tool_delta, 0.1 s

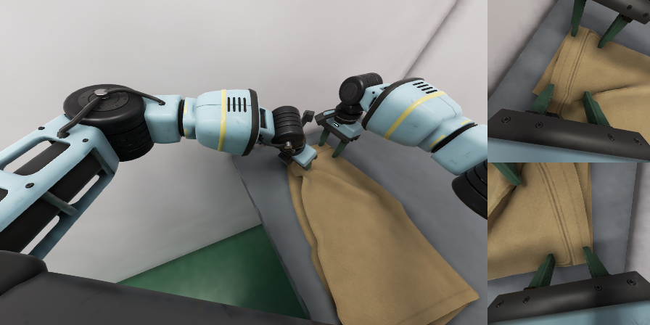R 300 393 420, 1 100 0, -44 0 90, 54. L 180 386 356, 43 84 32, 59 0 -81, 55. Base. Head 8 48. Camera 1230, 0 74 67, 100 0 0

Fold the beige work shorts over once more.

R500500504500500500501 L500500502 B500500500 E500500
